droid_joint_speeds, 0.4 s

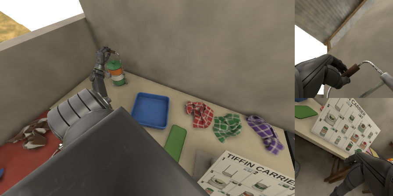R joints 28 118 -133 133 -88 -46 150, 59 -399 903, 0 0 -100, 100 0 0, 81, tips 13 -10 103, 18 89 104, 3 90 105, -11 90 102, -24 88 86. L joints 4 25 67 70 140 -53 -113, 373 693 1092, 93 36 1, 2 -3 -100, 11, tips 13 -28 104, 20 -51 105, 6 -52 105, -9 -35 47, -18 -35 43. Torso joints 800. Base. Head 45 55. Camera 101 51 1459, 40 40 -82, 71 -71 0

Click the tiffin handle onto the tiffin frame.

[0.00, 0.00, 0.00, 0.00, 0.00, 0.00, 0.00, 0.00, 0.000, 0.000, 0.000, 0.000, 0.000, 0.000, 0.000, 0.000, 0.000, 0.000, 0.000, 0.000, 0.000, 0.000, 0.000, 0.04, -0.01, 0.04, -0.02, -0.06, -0.03, 0.02, 1.00, 0.000, 0.000, 0.000, 0.000, 0.000, 0.000, 0.000, 0.000, 0.000, 0.000, 0.000, 0.000, 0.000, 0.000, 0.000, -0.001, 0.000, 0.000, 0.000, 0.00, 0.00]
